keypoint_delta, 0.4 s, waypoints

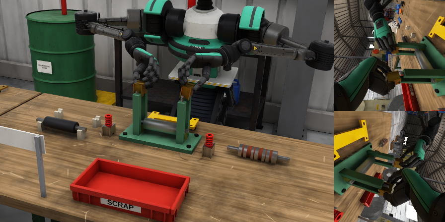R -69 452 1247, -27 50 -82, 95 -2 -32, 24, tips 15 28 124, 21 68 125, 5 68 125, -12 63 122, -27 65 109. L 88 430 1188, -37 63 -69, 93 27 -25, 24, tips 14 -28 124, 19 -67 125, 4 -67 125, -12 -61 122, -28 -63 109. Base. Camera 637, 1 40 92, 100 -3 0

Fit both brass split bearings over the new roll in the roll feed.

R500500500514499495486499505t502532487i499479492m500485494l500500500 L501507497484499507512507500t504467486i500523492m500512495r500500500l500500500 B500500500
